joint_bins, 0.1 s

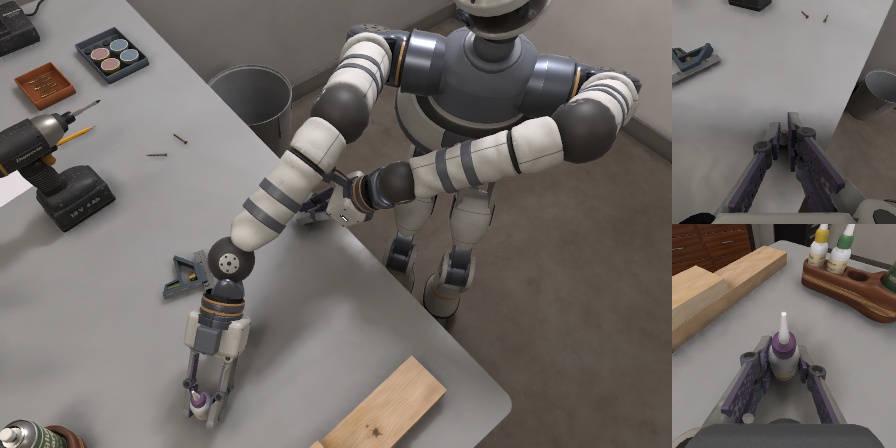R joints 130 -6 -31 61 95 -26 -76, 711 -304 35, 79 2 -62, 2 -100 0, 29. L joints 138 -12 59 89 -20 -15 141, 323 -262 30, -3 -71 -70, -100 4 0, 9. Torso joints 411. Camera 870 -56 858, -54 -15 -83, -27 96 1

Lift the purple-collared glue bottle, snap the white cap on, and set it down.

134 128 128 133 126 124 126 46 130 132 129 130 129 125 127 17 128
